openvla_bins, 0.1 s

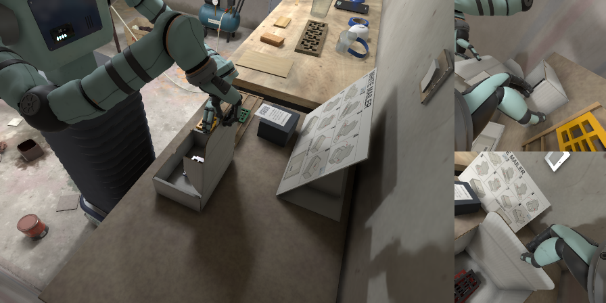R -5 -73 589, -9 65 75, 95 27 -13, 0, tips 13 33 104, 17 43 106, 4 42 105. L -63 -81 863, -16 92 36, 18 -33 93, 46, tips 13 -10 105, 18 -70 105, 3 -68 105. Base. Camera 665, 6 -66 -75

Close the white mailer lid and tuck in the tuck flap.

126 127 128 124 137 119 0 128 128 128 128 128 128 128 128 128 128 128 128 128 128 128 100 128 128 128 128 129 128 128 128 128 128 128 128
